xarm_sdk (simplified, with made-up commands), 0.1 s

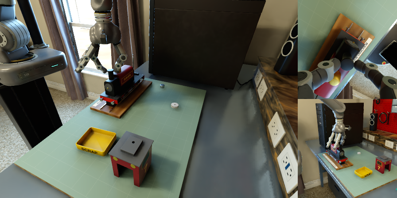R 474 160 201, 0 0 -100, -78 -62 0, 25, tips 0 -26 176, 30 119 162, 0 23 178, -30 125 157. Base. Camera 938 -273 456, -44 71 -55, 84 54 2
arm.set_servo_cartesian([474.3, 159.9, 201.1, 180.0, 0.0, -51.5])
arm.set_gripper_position(141)
arm.move_thumb(0.0, -25.7, 175.8)
arm.move_index(30.3, 118.8, 162.1)
arm.move_middle(0.0, 23.0, 177.9)
arm.move_ring(-30.3, 124.5, 157.1)
base.move(0.0, 0.0, 0.0)

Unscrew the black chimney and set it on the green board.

arm.set_servo_cartesian([474.0, 158.7, 201.0, 180.0, 0.0, -32.8])
arm.set_gripper_position(36)
arm.move_thumb(0.0, -8.5, 169.3)
arm.move_index(30.3, 117.7, 162.7)
arm.move_middle(0.0, -2.8, 166.8)
arm.move_ring(-30.3, 117.8, 162.8)
base.move(0.1, 0.0, 0.0)
